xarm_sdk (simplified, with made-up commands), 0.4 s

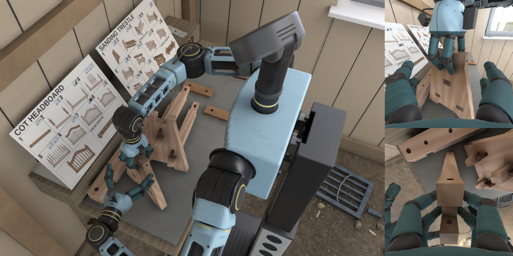R 406 121 239, 0 0 -100, -35 -94 0, 21, tips 19 -17 130, 19 20 131, -19 19 131, -19 -18 131. L 395 187 255, 17 -98 -5, -99 -17 0, 112, tips 18 71 128, 19 -71 128, -19 -71 128, -19 71 128. Base. Camera -14 578 1201, 26 -55 -80, -91 -42 0
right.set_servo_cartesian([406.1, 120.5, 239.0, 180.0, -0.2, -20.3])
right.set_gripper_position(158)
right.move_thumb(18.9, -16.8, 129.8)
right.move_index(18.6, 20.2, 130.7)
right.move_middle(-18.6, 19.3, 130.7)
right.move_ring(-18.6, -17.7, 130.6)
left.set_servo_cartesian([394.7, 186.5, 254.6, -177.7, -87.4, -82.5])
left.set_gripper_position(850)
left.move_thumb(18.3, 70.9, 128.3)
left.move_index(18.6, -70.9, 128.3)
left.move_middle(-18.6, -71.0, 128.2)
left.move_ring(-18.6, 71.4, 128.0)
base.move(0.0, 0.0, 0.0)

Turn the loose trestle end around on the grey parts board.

right.set_servo_cartesian([400.7, 113.9, 239.5, 179.8, 0.0, -0.4])
right.set_gripper_position(45)
right.move_thumb(18.8, 11.9, 113.6)
right.move_index(18.6, -22.8, 102.0)
right.move_middle(-18.6, -24.3, 101.3)
right.move_ring(-18.6, 24.5, 100.9)
left.set_servo_cartesian([395.5, 174.0, 253.3, -177.2, -89.0, -87.5])
left.set_gripper_position(846)
left.move_index(18.6, -70.9, 128.2)
left.move_middle(-18.6, -71.6, 128.5)
left.move_ring(-18.6, 71.1, 128.2)
